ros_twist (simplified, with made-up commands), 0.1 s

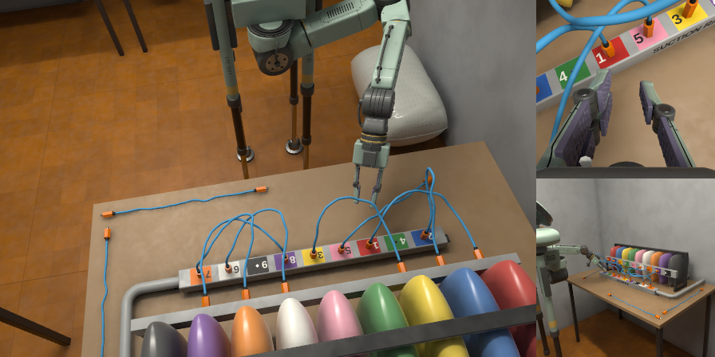R 709 162 131, 60 -19 -77, -43 -89 -12, 30. Base. Camera 1200 -120 1078, -53 4 -85, 16 99 -5

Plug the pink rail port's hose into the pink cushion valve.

twist: {linear: {x: -0.026, y: 0.065, z: 0.008}, angular: {x: -0.85, y: 0.76, z: 1.35}}
gripper: {position: 0.030}
cmd_vel: {linear: {x: 0.000, y: 0.000}, angular: {z: 0.00}}
